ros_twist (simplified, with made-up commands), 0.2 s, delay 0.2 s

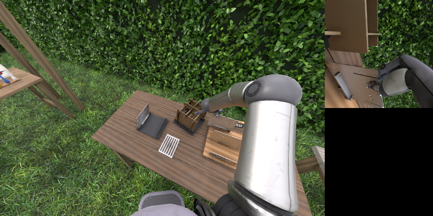R 516 -401 952, -27 -50 -82, 86 -52 3, 0, tips 13 30 104, 20 40 105, 5 41 104, -9 36 47. Base. Camera 130 -9 1497, 66 -6 -75, -9 -100 0

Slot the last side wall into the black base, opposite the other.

twist: {linear: {x: -0.002, y: 0.000, z: -0.001}, angular: {x: 0.00, y: 0.00, z: 0.00}}
gripper: {position: 0.000}
thumb: {thumb_x: 0.001, thumb_y: -0.068, thumb_z: 0.022}
index: {index_x: 0.015, index_y: 0.046, index_z: 0.020}
middle: {middle_x: 0.002, middle_y: 0.018, middle_z: 0.007}
ring: {ring_x: 0.000, ring_y: 0.000, ring_z: 0.000}
cmd_vel: {linear: {x: 0.000, y: 0.000}, angular: {z: 0.00}}
